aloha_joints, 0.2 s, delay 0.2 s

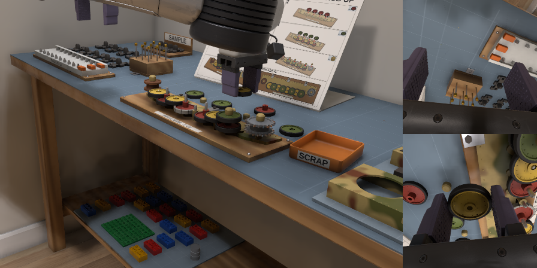R joints 62 72 -68 108 81 -88 -44, 456 -422 84, 0 0 -100, -98 20 0, 49. L joints 88 21 -84 108 90 -96 87, 448 17 180, 0 0 -100, 0 100 0, 94. Torso joints 352. Base. Camera -296 -889 323, 74 56 -37, 61 -79 4
[1.537, 0.366, -1.465, 1.888, 1.570, -1.670, 1.521, 1.00, 1.076, 1.255, -1.181, 1.888, 1.407, -1.541, -0.765, 0.52, 0.352, 0.000, 0.000, 0.000]

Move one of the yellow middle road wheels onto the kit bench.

[1.537, 0.367, -1.465, 1.889, 1.570, -1.670, 1.521, 1.00, 1.029, 1.166, -1.199, 1.607, 1.355, -1.448, -0.955, 0.44, 0.352, 0.000, 0.000, 0.000]
